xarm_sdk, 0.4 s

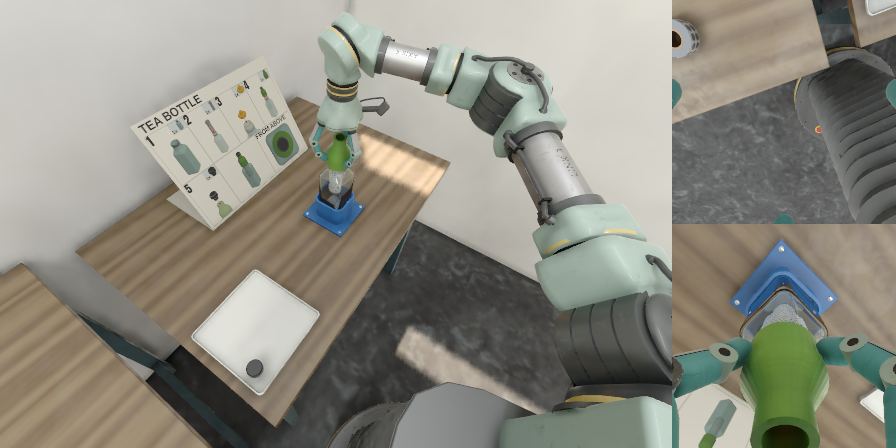R 495 -534 212, 0 0 -100, -5 100 0, 47, tips 0 -33 146, 29 17 146, -25 15 145. L 431 140 310, 0 0 -100, 0 -100 0, 142, tips 0 82 147, 71 -41 147, -71 -41 147. Base. Camera 288 -21 682, 22 -56 -80, -91 -41 4
right.set_servo_cartesian([495.0, -533.8, 211.8, 179.8, 0.3, -176.9])
right.set_gripper_position(283)
right.move_thumb(0.0, -32.5, 145.7)
right.move_index(28.6, 16.6, 146.0)
right.move_middle(-25.4, 15.1, 145.3)
left.set_servo_cartesian([431.4, 139.5, 310.2, -179.9, 0.1, 0.1])
left.set_gripper_position(850)
left.move_thumb(0.0, 82.0, 146.6)
left.move_index(71.1, -41.0, 146.5)
left.move_middle(-71.1, -41.1, 146.5)
base.move(0.0, 0.0, 0.0)

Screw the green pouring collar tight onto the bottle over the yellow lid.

right.set_servo_cartesian([494.4, -533.6, 211.9, 179.8, 0.2, -231.9])
right.set_gripper_position(194)
right.move_thumb(0.0, -7.2, 135.1)
right.move_index(-2.8, -2.3, 128.7)
right.move_middle(3.4, -2.1, 129.0)
left.set_servo_cartesian([431.1, 139.5, 310.3, -180.0, 0.1, 0.1])
base.move(-0.2, 0.0, 0.0)
